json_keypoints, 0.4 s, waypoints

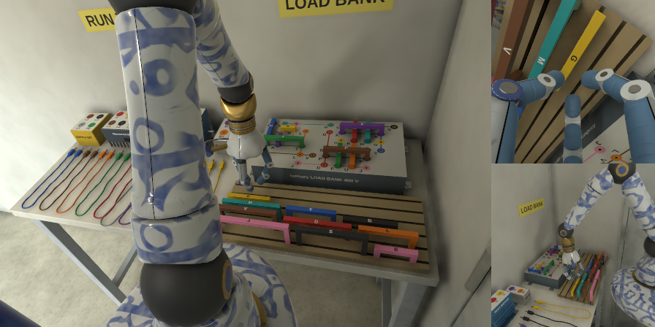R 419 45 75, -14 -2 -99, 99 -2 -14, 21, tips 0 -19 147, 16 9 147, -16 9 147. Base. Camera -96 -185 645, 68 31 -67, 27 -95 -17
{"arm": {"points": [435.8, 46.9, 194.2, 398.5, 45.1, 78.3, 439.2, 44.4, 72.5], "thumb": [0.0, -18.7, 146.8], "index": [15.8, 9.2, 146.7], "middle": [-16.4, 9.1, 146.7]}, "base": [0.0, 0.0, 0.000]}

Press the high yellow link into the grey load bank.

{"arm": {"points": [430.2, 57.0, 185.4, 391.6, 56.1, 69.9, 432.7, 55.6, 63.7], "index": [16.1, 9.5, 146.8], "middle": [-16.8, 9.2, 146.8]}, "base": [-0.1, 0.1, 0.000]}
